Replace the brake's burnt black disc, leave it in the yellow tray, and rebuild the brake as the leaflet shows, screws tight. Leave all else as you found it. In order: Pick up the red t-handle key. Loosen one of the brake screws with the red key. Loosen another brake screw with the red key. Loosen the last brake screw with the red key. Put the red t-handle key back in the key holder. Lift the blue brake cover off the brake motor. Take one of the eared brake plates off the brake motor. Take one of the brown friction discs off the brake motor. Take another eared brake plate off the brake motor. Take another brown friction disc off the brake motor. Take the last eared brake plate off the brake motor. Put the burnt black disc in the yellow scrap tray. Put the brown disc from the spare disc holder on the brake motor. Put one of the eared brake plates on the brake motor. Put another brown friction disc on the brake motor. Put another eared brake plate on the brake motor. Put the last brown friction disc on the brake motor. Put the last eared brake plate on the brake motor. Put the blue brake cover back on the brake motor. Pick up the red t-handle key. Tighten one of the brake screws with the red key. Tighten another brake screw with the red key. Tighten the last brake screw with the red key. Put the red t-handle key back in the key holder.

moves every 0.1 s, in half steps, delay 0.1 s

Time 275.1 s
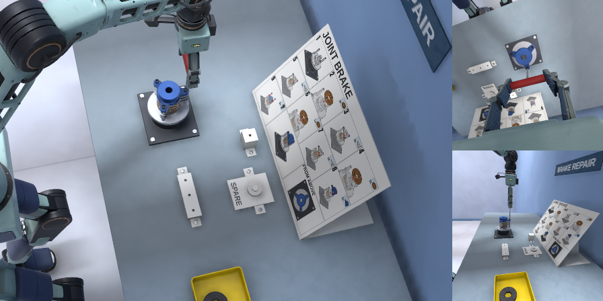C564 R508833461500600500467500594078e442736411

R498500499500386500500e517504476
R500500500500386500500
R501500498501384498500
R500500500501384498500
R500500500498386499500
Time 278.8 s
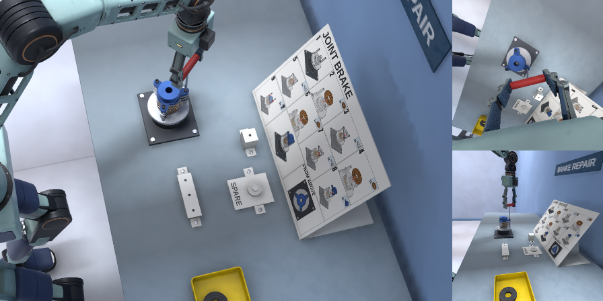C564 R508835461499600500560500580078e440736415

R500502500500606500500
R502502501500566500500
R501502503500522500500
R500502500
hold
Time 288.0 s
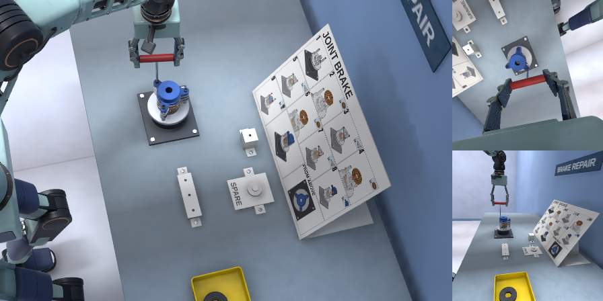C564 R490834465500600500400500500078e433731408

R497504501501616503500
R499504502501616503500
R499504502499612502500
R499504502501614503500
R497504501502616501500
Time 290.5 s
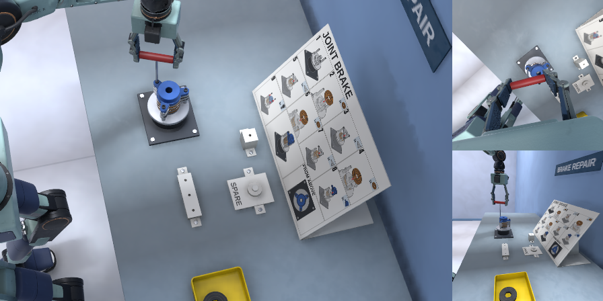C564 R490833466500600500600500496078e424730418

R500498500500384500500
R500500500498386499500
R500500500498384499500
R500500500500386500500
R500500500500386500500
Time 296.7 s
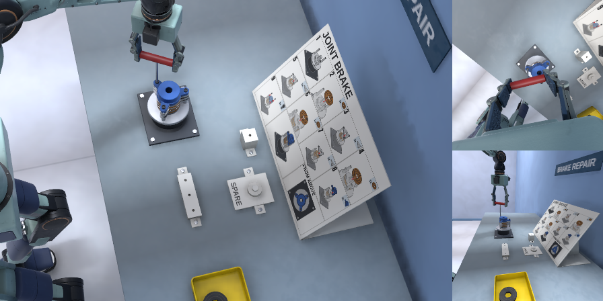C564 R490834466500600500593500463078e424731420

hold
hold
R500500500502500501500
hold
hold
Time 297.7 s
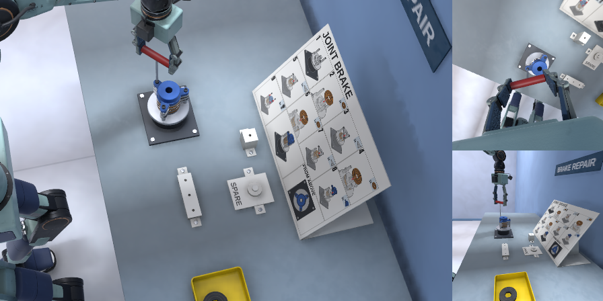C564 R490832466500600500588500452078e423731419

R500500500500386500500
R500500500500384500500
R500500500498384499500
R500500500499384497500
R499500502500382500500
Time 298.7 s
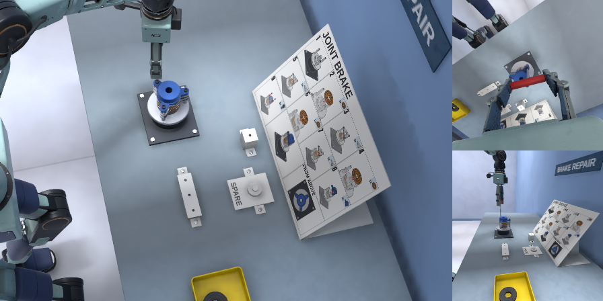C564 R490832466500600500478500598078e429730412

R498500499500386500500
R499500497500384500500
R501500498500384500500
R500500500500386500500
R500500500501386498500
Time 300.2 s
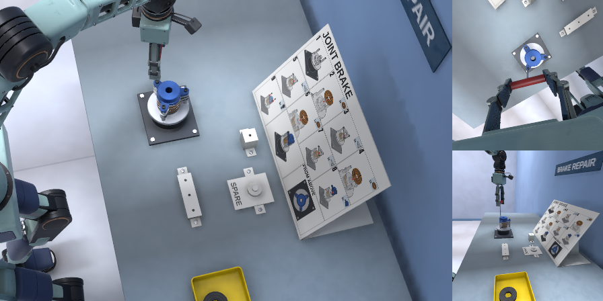C564 R491833466500600500491500400078e437732403

hold
R500502500
R500500500502498501500
hold
hold
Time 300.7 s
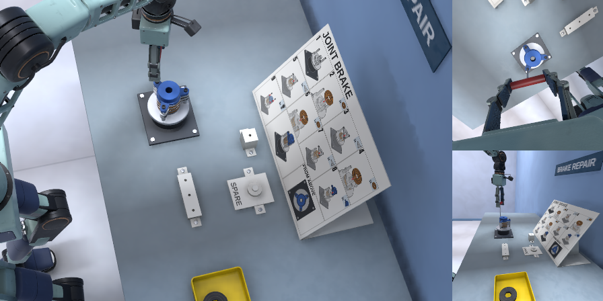C564 R491834465500600500492500400078e438732403

hold
hold
R499502502499550502500
R499502502501600503500
R499502502502616501500
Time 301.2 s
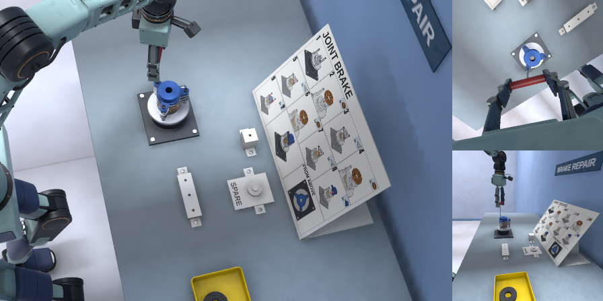C564 R491834465500600500467500406078e437732405

R499502502502614501500
R499502502502614501500
R499502502499616502500
R499502502499616502500
R499502502502614501500
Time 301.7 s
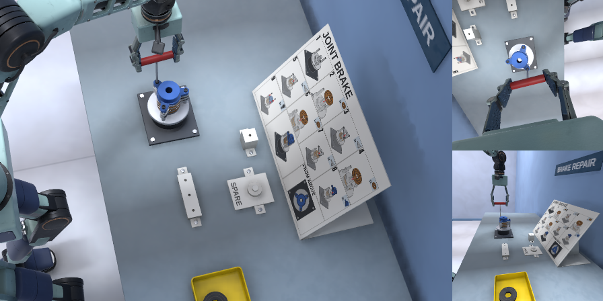C564 R490834466500600499401500488078e433731409

R500502500502614501500
R500502500502616501500
R499502502501616503500
R499502502501616503500
R499502502501614503500
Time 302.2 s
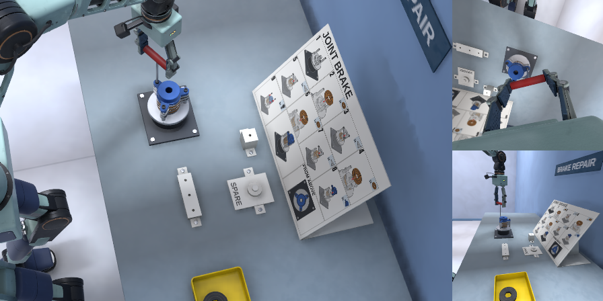C564 R490834466500600500444500583078e430731412

R499502502502618501500
R499502502502616501500
R499502502502616501500
R501502503502616501500
R501502503502616501500
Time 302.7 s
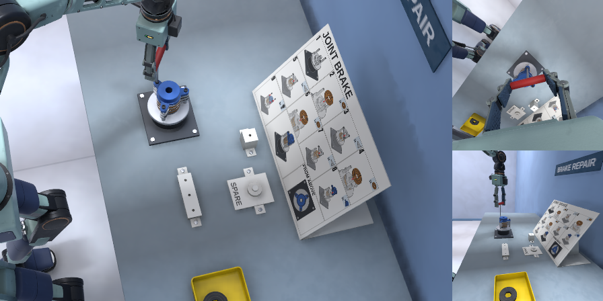C564 R490834466500600499539500592078e428731415

R502502501502616501500
R500502500502618501500
R500502500503616499500
R500502500503618499500
R500502500502616501500
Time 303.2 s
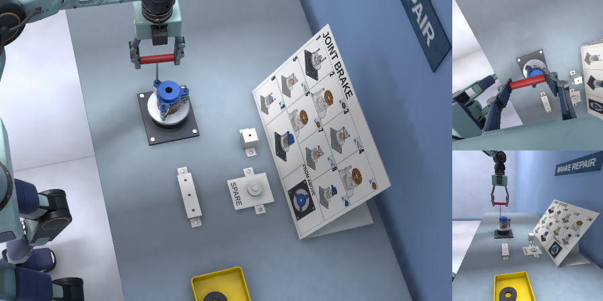C564 R490835466500600500600500506078e425731418

R502502501500608500500
R500502500500566500500
R500502500
hold
hold
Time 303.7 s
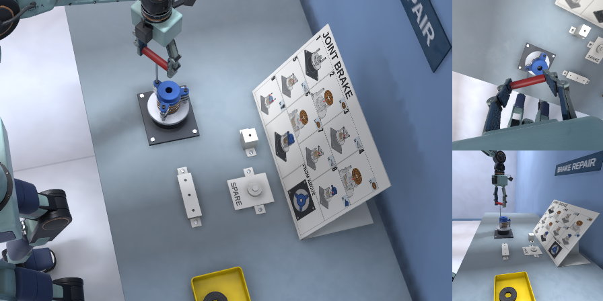C564 R490835466500600500577500437078e423731421

R500494500
R500488500500492500500
R500486500500450500500
R500494500500406500500
R502500501498390499500
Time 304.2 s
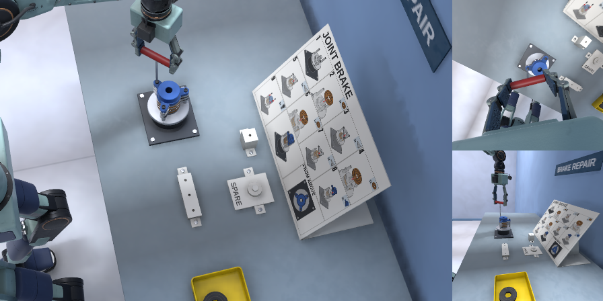C564 R490833466500600500595500468078e424731419

R502500501498384499500
R500500500500386500500
R500500500500384500500
R500500500500384500500
R500500500500386500500
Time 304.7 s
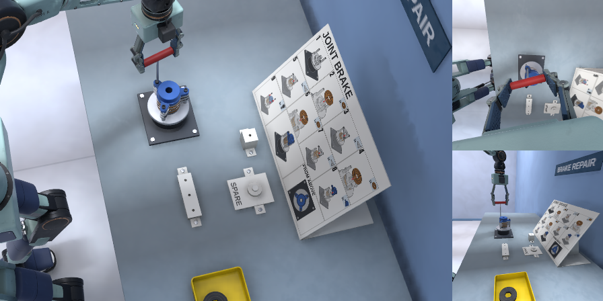C564 R490833466500600500572500570078e427730416

R500498500500384500500
R498498499500384500500
R498500499499386497500
R500500500499384497500
R500500500500384500500
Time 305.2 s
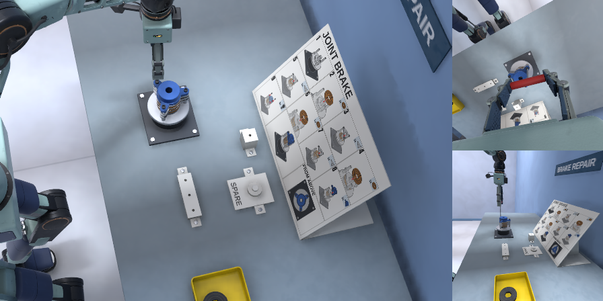C564 R490833466500600500481500598078e428730413

R500500500499384502500
R501500498500382500500e506502494
R500500500501384498500
R498500499499386497500
R500498500498384499500
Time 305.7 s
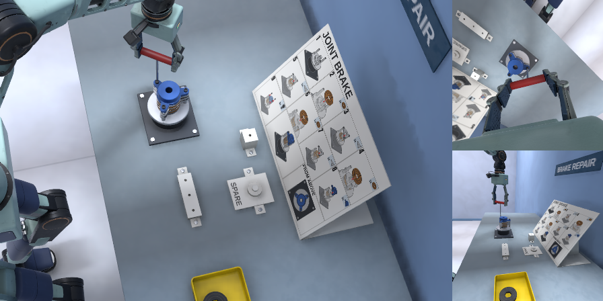C564 R490833466500600500403500526078e431730410

R500500500498386499500
R501500498500386500500
R501500498500384500500
R500500500500382500500
R500500500501384498500
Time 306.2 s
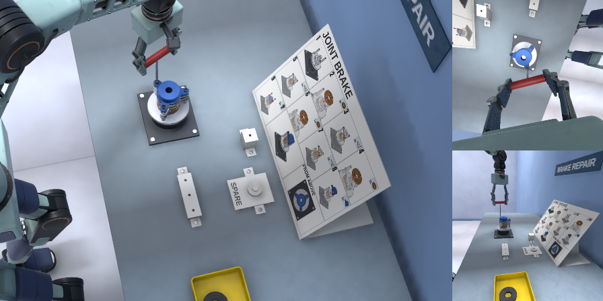C564 R490833466500600500433500426078e434731407

R500500500501392498500
R501502498500432500500
R500506500500478500500
R500510500
R500510500
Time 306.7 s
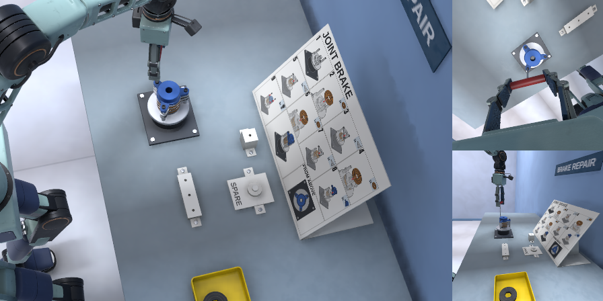C564 R491833466500600500490500401078e436732404

R500508500500500500500
hold
hold
R500502500500548500500
R500502500501598503500
R499502502501616503500
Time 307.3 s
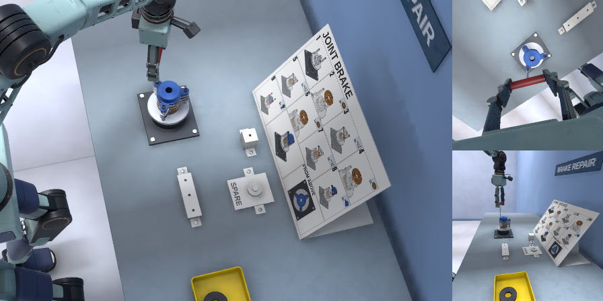C564 R490835465500600500466500406078e436731406

R499502502500618500500
R499502502500616500500
R499502502502614501500
R499502502501618503500
R499502502501616503500
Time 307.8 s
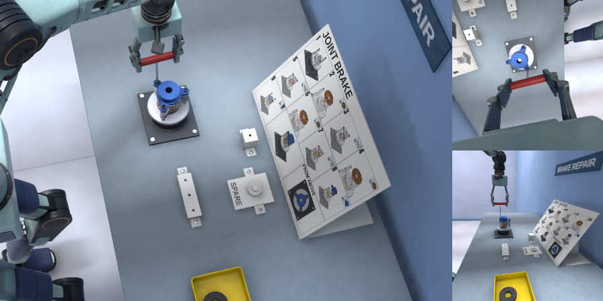C564 R490835465500600500403500478078e433731409

R499502502502618501500
R499502502500616500500
R501502503502614501500
R501502503502614501500
R501502503502614501500
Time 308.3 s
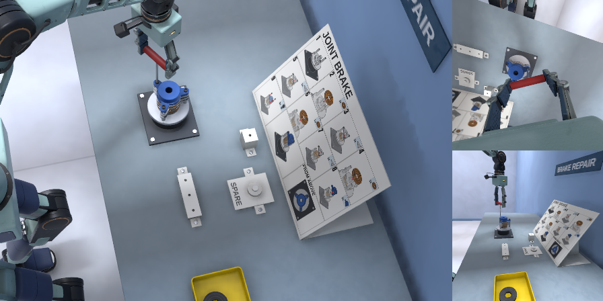C564 R490835466500600500436500577078e430731412

R501502503502614501500
R499502502502614501500
R499502502502618501500
R501502503502616501500
R501502503502614501500
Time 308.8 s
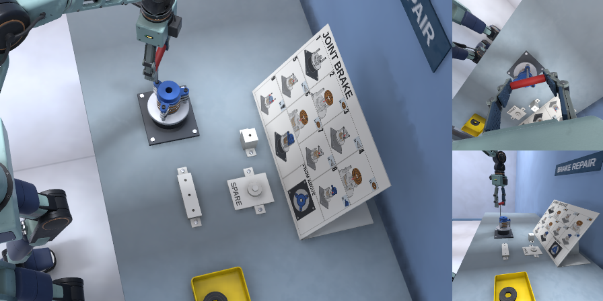C564 R490835466500600499540500591078e427731416

R501502503502616501500
R500502500503614499500
R500502500503616499500
R500502500502618501500
R502502501500614500500
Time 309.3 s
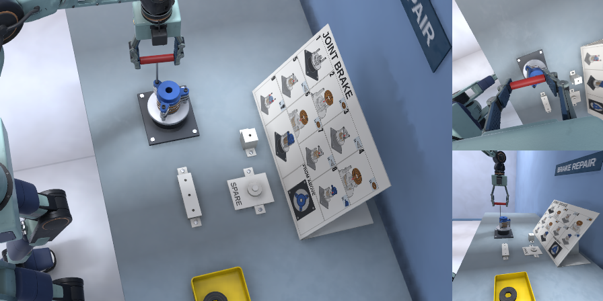C564 R490835466500600500600500505078e424731419

R500502500500608500500
R500502500500568500500
R500502500500522500500
hold
hold
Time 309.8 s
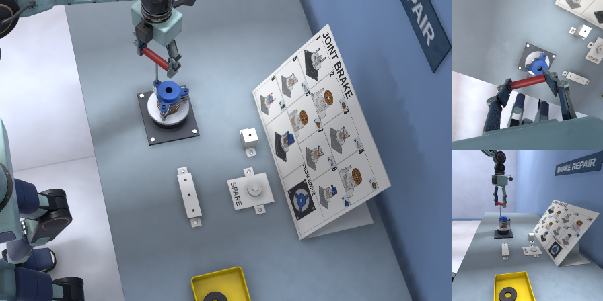C564 R490835466500600500578500437078e422732422

R500494500
R500488500500492500500
R500488500500450500500
R500494500500406500500
R500498500500388500500
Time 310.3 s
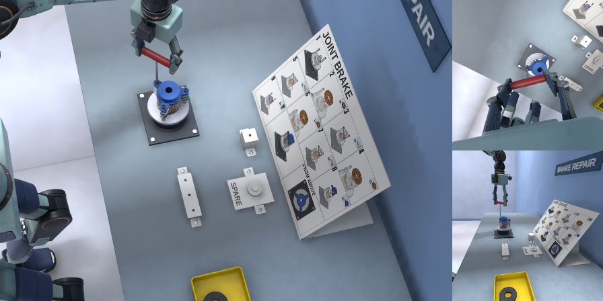C564 R490833466500600500595500468078e423731420

R500500500500384500500
R500500500500386500500
R500500500500386500500
R500500500500382500500
R501500498498386499500
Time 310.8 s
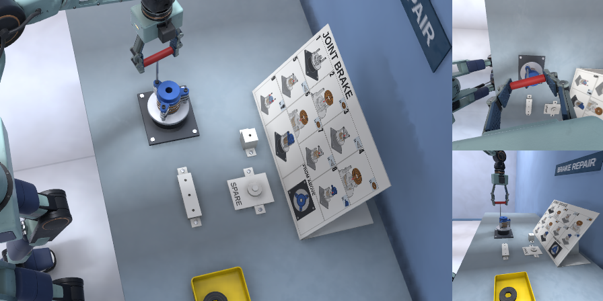C564 R490833466500600500578500563078e425731417

R500500500498386499500
R500498500500382500500
R500498500500382500500
R500500500501386498500
R498500499500384500500
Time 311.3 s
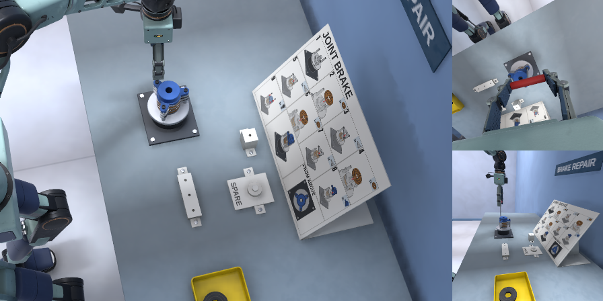C564 R490833466500600500480500598078e428731414

R499500497498384499500
R500500500500386500500
R500500500500384500500
R501500498500384500500
R501500498501384498500e505500493
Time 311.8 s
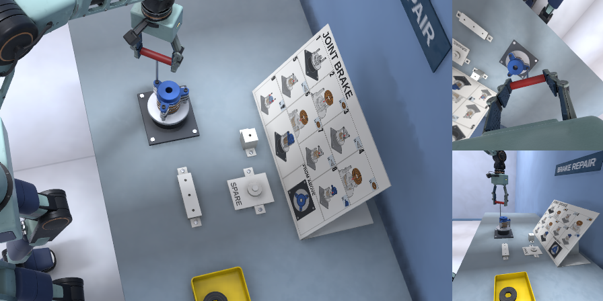C564 R490833466500600500401500515078e432731410

R500500500501384498500
R500498500499382497500
R501500498498384499500
R500500500500384500500
R502500501500384500500
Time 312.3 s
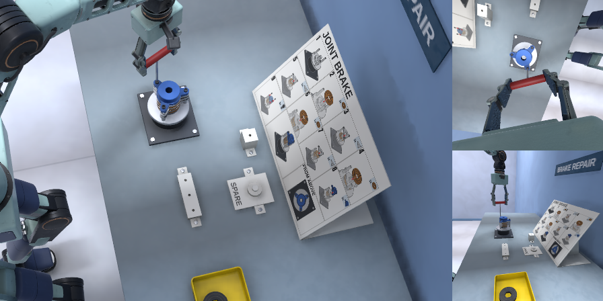C564 R490833465500600500433500426078e433731408

R500500500501392498500
R500502500501434498500
R500506500500476500500
R500510500
R500510500
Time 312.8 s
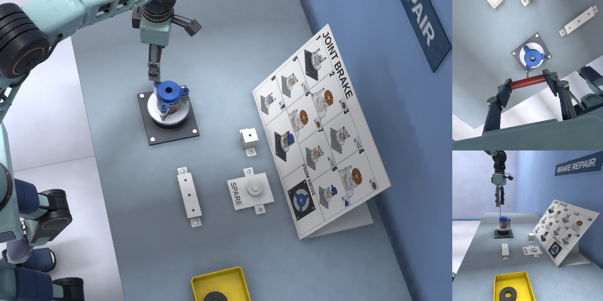C564 R491834465500600500491500400078e436731405

R500508500
hold
R499502502
hold
R500502500500508500500
R500502500502548501500
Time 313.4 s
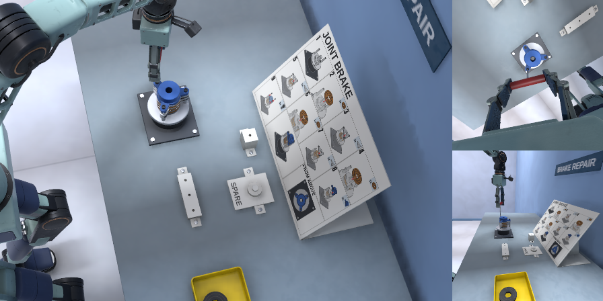C564 R491835465500600500490500401078e436732405

R500502500502590501500
R499502502500612500500
R499502502499616502500
R499502502501616503500
R499502502502616501500
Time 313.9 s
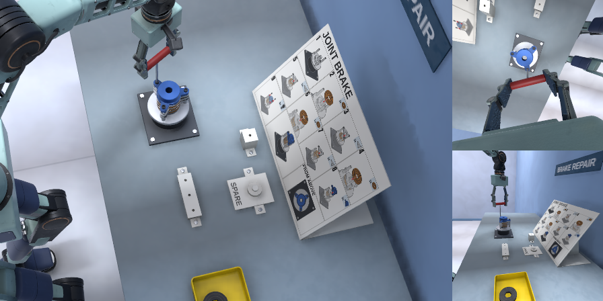C564 R490835465500600500423500436078e434731408

R499502502500614500500
R499502502502614501500
R499502502502616501500
R499502502502616501500
R501502503501616503500
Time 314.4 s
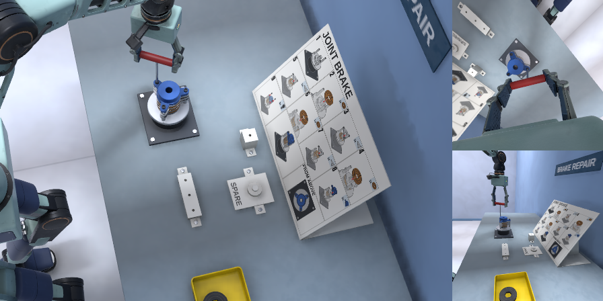C564 R490835466500600500408500538078e431731411

R501502503501614503500
R499502502502614501500
R499502502503614499500
R499502502502614501500
R501502503502614501500
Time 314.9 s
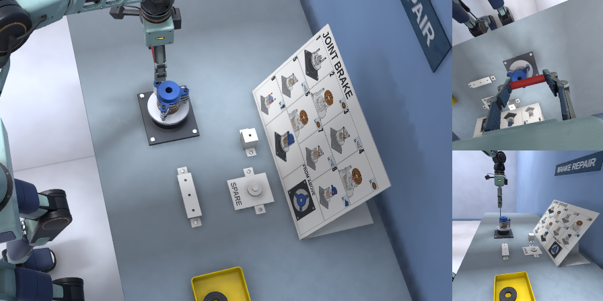C564 R490835466500600500491500600078e428731415

R501502503502616501500
R501502503502614501500
R501502503502614501500
R501502503503606499500
R500502500503568499500
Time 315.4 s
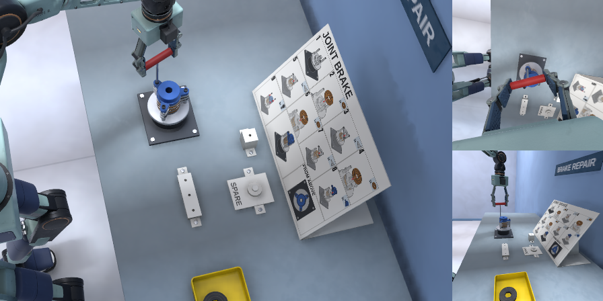C564 R490835466499600499584501555078e426731418

hold
hold
hold
R502502501500536500500
R502502501500566500500
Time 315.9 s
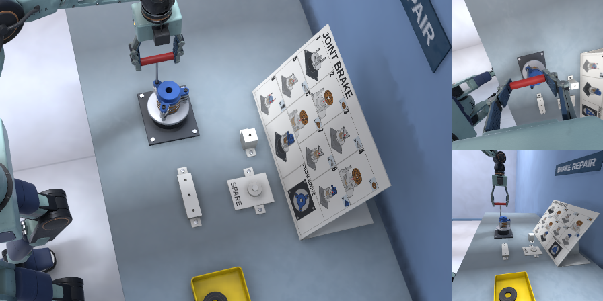C564 R490835466500600500596500528078e425731419

R500502500501550498500
hold
hold
hold
R503502499500538500500
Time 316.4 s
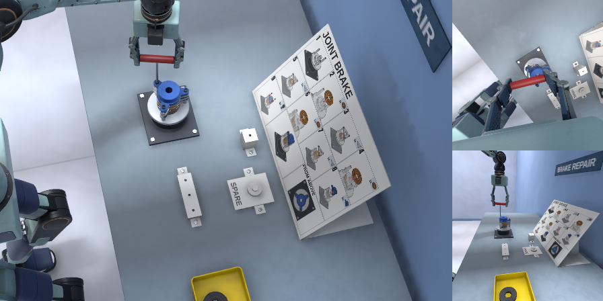C564 R490835466500600500600500497078e424731420

R503502499502566501500
R500502500500548500500
R500502500500520500500
hold
hold
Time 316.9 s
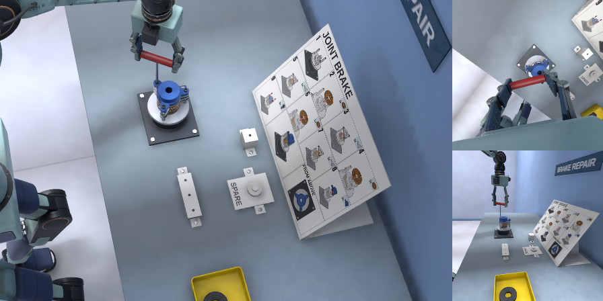C564 R490835466500600500595500467078e423731421

R500502500500518500500
R500502500500532500500
R500502500500524500500
hold
R500502500500506500500
